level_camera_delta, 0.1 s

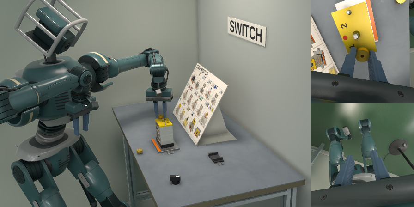R -309 563 1289, -14 99 9, -57 -1 -82, 33. L -19 653 1603, 0 100 0, -97 0 25, 24. Base. Camera 1586, -2 35 94, 100 7 0

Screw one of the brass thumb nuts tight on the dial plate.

R500500500 L500500500500516499495 B500500500
